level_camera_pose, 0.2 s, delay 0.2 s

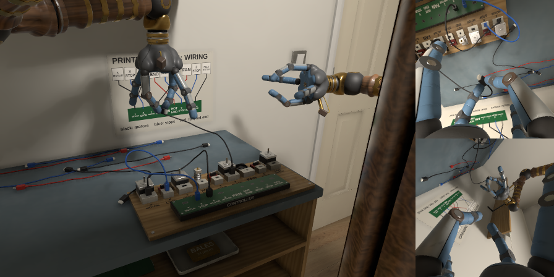R 223 198 977, -99 0 -15, 0 -100 0, 23, tips 0 -21 179, 146 0 157, 0 21 179, -146 0 157. L -136 238 843, 0 100 1, -54 0 -84, 8, tips 0 13 177, 116 0 177, 0 -15 175, -116 0 177. Base. Camera 451, 0 37 93, 100 -1 0
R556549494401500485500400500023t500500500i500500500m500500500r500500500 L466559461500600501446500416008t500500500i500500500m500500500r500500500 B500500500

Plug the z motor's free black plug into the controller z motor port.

R554550493401501485499400500023i501500499m500501499 L482554468498600503509503400000t500494497i501500499m500508496r499500499
